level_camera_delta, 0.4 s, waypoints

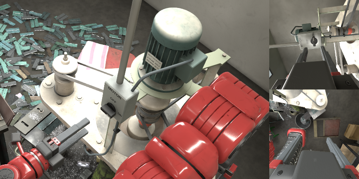R 228 658 326, 0 100 0, 80 0 -61, 80. L 5 829 528, 69 0 72, -1 100 1, 40. Camera 1938, 13 77 63, 99 -17 0

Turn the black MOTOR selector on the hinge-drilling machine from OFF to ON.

done
